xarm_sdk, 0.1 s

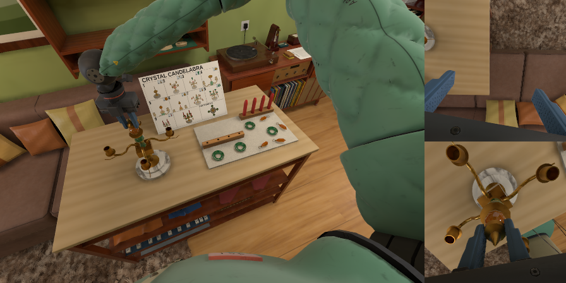R 612 165 281, -1 0 -100, -13 -99 0, 26. L 538 598 556, 0 0 -100, 0 100 0, 110. Base. Head -9 50. Camera 137 -64 706, 63 -8 -78, -16 -99 -3
right.set_servo_cartesian([612.2, 165.4, 280.8, -180.0, 0.4, -7.4])
right.set_gripper_position(204)
left.set_servo_cartesian([538.4, 597.8, 556.4, 180.0, -0.1, -179.9])
left.set_gripper_position(850)
base.move(0.0, 0.0, 0.0)
head.move(-9.3, 50.1)

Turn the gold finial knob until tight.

right.set_servo_cartesian([612.8, 166.4, 281.8, -180.3, -0.1, -32.8])
right.set_gripper_position(1)
left.set_servo_cartesian([537.1, 599.6, 556.9, 180.0, -0.1, -179.7])
